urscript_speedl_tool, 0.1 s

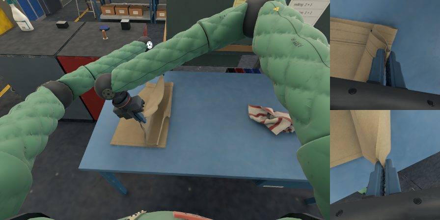R -95 532 380, 44 90 -1, 90 -44 -4, 4. L -17 609 798, 44 90 -2, 90 -44 -4, 6. Base. Head 0 50. Camera 1518, 0 77 63, 100 0 0

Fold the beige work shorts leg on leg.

speedl(in_tool([0.003, 0.135, -0.021, 0.12, 0.00, -0.01]), a=5) # right
rq_move(243) # right
speedl(in_tool([0.003, 0.100, -0.014, 0.07, 0.06, 0.01]), a=5) # left
rq_move(245) # left
set_base([0.000, 0.000, 0.00])
set_head([0.00, 0.00])
